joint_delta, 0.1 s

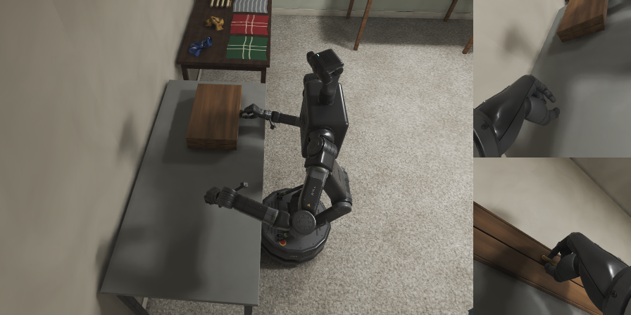R joints -16 3 31 84 -36 50 48, 384 -377 865, 94 7 -34, 34 0 94, 3, tips 17 36 123, 17 62 126, 7 45 62, -10 43 56, -22 42 50. L joints 38 70 -32 98 95 -67 -32, 446 369 1029, 0 0 -100, -67 74 0, 5, tips 15 -32 124, 16 -61 125, 7 -44 74, -9 -41 66, -21 -39 60. Torso joints 384. Base. Camera 281 1131 2336, 6 -62 -78, -100 -8 -2

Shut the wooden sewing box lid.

R503500499498500497499504t500497500i499501499r500500500l500500500 L500500500500500500500501t500500500i500500500m500500500r500500500l500500500 B500500500
